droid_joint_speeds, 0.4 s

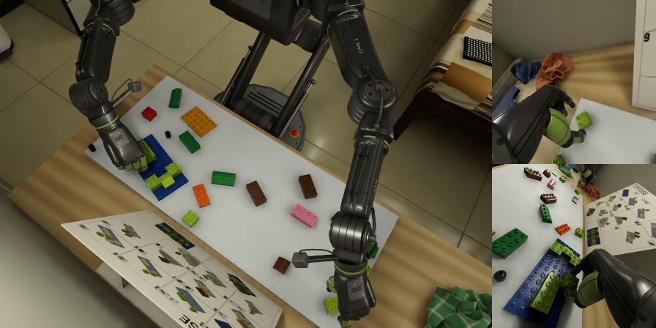R joints 79 10 -80 49 101 -59 -43, 611 17 48, 0 0 -100, 28 96 0, 16, tips 15 24 124, 15 65 126, 7 45 63, -10 43 56, -22 42 51. L joints 85 49 -93 33 69 -55 43, 615 620 61, -1 0 -100, -64 -77 1, 33, tips 15 -14 124, 15 -79 125, 7 -44 74, -10 -40 66, -21 -39 60. Torso joints 313. Base. Camera 808 480 877, -39 -25 -89, -58 81 3

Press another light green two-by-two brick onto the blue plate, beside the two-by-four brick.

[-0.03, 0.03, -0.02, 0.08, -0.04, 0.05, 0.06, 0.99, 0.000, 0.000, 0.000, 0.000, 0.000, 0.000, 0.000, 0.000, 0.000, 0.000, 0.000, 0.000, 0.000, 0.000, 0.000, 0.00, 0.00, 0.00, 0.00, 0.00, 0.00, 0.00, 0.66, 0.000, 0.000, 0.000, 0.000, 0.000, 0.000, 0.000, 0.000, 0.000, 0.000, 0.000, 0.000, 0.000, 0.000, 0.000, 0.000, 0.000, 0.000, 0.000]
